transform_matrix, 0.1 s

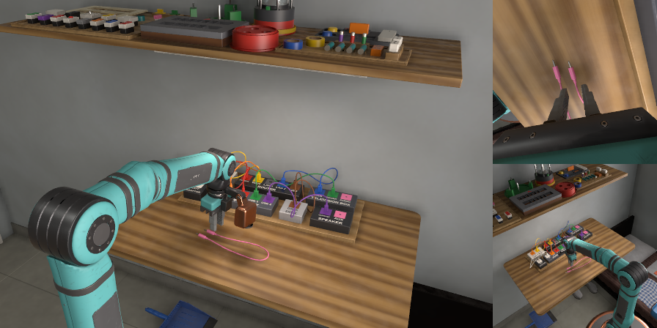R 577 122 51, 0 7 -100, 100 3 0, 26. Base. Camera -248 -594 864, 71 52 -48, 59 -81 1
matrix: -0.028 1.000 0.000 0.577 0.997 0.028 0.066 0.122 0.066 0.002 -0.998 0.051; gripper: 0.026
base: 0.000 0.000 0.000

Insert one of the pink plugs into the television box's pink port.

matrix: -0.054 0.999 -0.003 0.577 0.994 0.054 0.097 0.135 0.097 0.002 -0.995 0.034
